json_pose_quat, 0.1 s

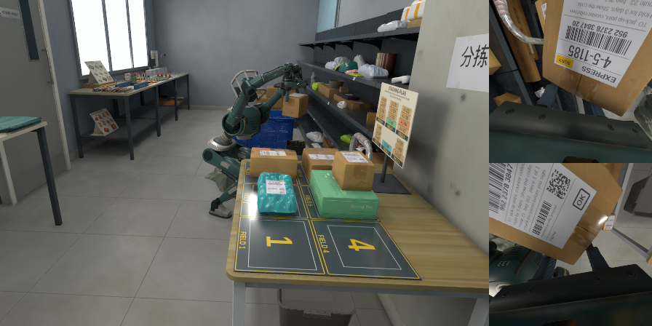R 392 -107 989, -3 -3 -100, 67 -75 0, 53. L 461 77 986, 37 3 -93, -93 1 -37, 44. Base. Camera 1182 -2184 1307, -44 83 -34, 88 47 3
{"right": {"position": [0.392, -0.107, 0.989], "rotation": [0.009, 0.934, 0.356, -0.022], "gripper": 0.053}, "left": {"position": [0.461, 0.077, 0.986], "rotation": [0.145, -0.692, 0.697, -0.120], "gripper": 0.044}, "base": [0.000, 0.000, 0.000]}

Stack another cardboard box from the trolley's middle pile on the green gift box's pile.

{"right": {"position": [0.391, -0.097, 0.990], "rotation": [0.008, 0.928, 0.373, -0.018], "gripper": 0.047}, "left": {"position": [0.459, 0.067, 0.987], "rotation": [0.146, -0.698, 0.691, -0.120], "gripper": 0.043}, "base": [-0.021, -0.034, 0.071]}
